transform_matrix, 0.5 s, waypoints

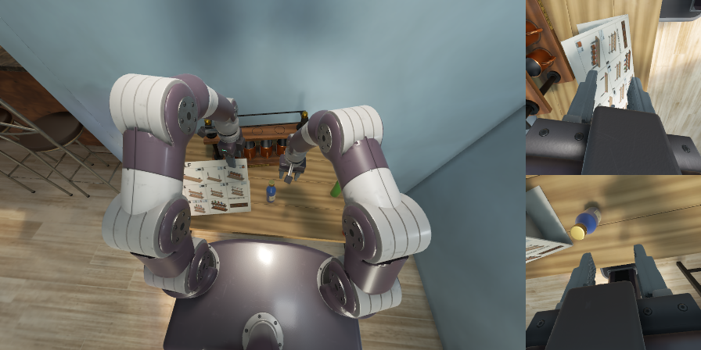R 457 -60 275, 8 3 -100, -1 -100 -3, 52. L 438 153 389, 1 0 -100, -98 19 -1, 41. Base. Camera 13 7 957, 54 5 -84, 9 -100 0
right matrix: 0.997 -0.005 0.081 0.457 -0.008 -1.000 0.030 -0.060 0.081 -0.031 -0.996 0.275; gripper: 0.052
left matrix: -0.192 -0.981 0.008 0.438 -0.981 0.192 -0.003 0.153 0.001 -0.008 -1.000 0.389; gripper: 0.041
base: 0.000 0.000 0.000

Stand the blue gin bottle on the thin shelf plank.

right matrix: 0.899 0.425 0.108 0.463 0.422 -0.905 0.050 0.000 0.119 0.000 -0.993 0.251
left matrix: -0.192 -0.981 0.008 0.437 -0.981 0.192 -0.003 0.154 0.001 -0.008 -1.000 0.389
